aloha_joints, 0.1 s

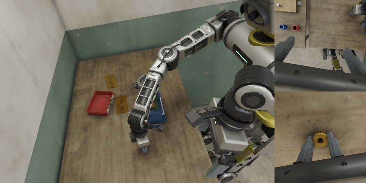R joints 80 -9 -106 41 -86 73 -131, 526 43 794, 0 0 -100, -2 100 0, 31. L joints -12 119 40 109 -60 88 -159, 387 310 1168, 27 -7 -96, -26 -97 0, 110. Torso joints 390. Base. Camera 543 540 1648, -5 -70 -71, -97 21 -14
[-0.210, 2.083, 0.700, 1.895, -1.039, 1.530, -2.778, 1.00, 1.390, -0.153, -1.851, 0.717, -1.498, 1.269, -2.279, 0.28, 0.390, 0.000, 0.000, 0.000]

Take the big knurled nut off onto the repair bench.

[-0.210, 2.082, 0.700, 1.895, -1.039, 1.530, -2.778, 1.00, 1.390, -0.153, -1.851, 0.718, -1.498, 1.269, -2.279, 0.40, 0.390, 0.000, 0.000, 0.000]
